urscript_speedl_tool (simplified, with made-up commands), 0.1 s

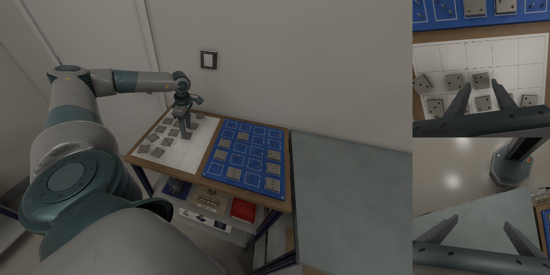R 570 327 16, 0 100 0, -72 0 69, 128. L -104 537 598, 0 100 0, -26 0 -97, 58. Base. Head 44 44. Camera 578, 0 70 71, 100 0 0

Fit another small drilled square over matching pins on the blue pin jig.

right: speedl(in_tool([0.000, 0.000, 0.000, 0.00, 0.00, 0.00]), a=5)
right: rq_move(0)
left: speedl(in_tool([-0.001, -0.002, 0.073, -0.03, 0.01, -0.08]), a=5)
left: rq_move(140)
set_base([0.000, 0.000, 0.00])
set_head([0.00, 0.00])
